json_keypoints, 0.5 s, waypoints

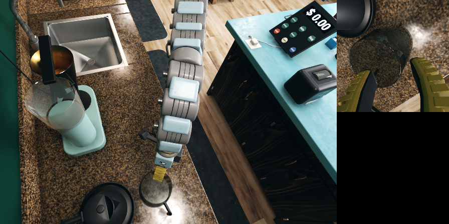R 707 -458 192, 22 -17 -96, -77 57 -28, 53. Base. Camera 810 -549 857, -40 26 -88, 36 93 11
{"arm": {"points": [680.6, -438.1, 307.7, 735.6, -478.8, 202.6, 679.3, -437.1, 182.3]}, "base": [0.0, 0.0, 0.000]}

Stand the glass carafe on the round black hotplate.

{"arm": {"points": [679.6, -438.2, 307.1, 734.4, -478.6, 201.9, 678.6, -437.4, 181.8]}, "base": [7.7, 0.1, 0.000]}
